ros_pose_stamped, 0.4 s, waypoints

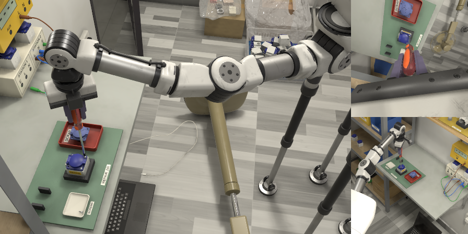R 938 -13 259, 6 -2 -100, -99 -10 -6, 22. Base. Camera 883 662 1066, -18 -59 -79, -96 29 0
pose: {position: {x: 0.9380, y: -0.0126, z: 0.2588}, orientation: {x: -0.740, y: 0.672, z: -0.029, w: 0.012}}
gripper: {position: 0.0223}
base: {forward: 0.0000, left: 0.0000, turn_left: 0.000}

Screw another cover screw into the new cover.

pose: {position: {x: 0.9390, y: -0.0125, z: 0.2453}, orientation: {x: -0.716, y: 0.698, z: -0.027, w: 0.013}}
gripper: {position: 0.0003}
